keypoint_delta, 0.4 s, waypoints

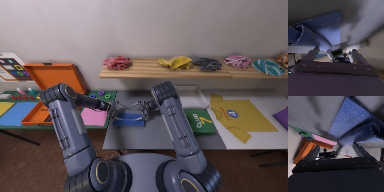R -75 693 435, -82 57 -4, 28 34 -90, 110. L -174 694 440, 82 58 4, 20 -34 92, 109. Base. Head 0 48. Camera 771, 0 74 67, 100 0 0

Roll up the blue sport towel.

R499508528501499500500500500 L499507527499500501500500501 B500500500 E501500
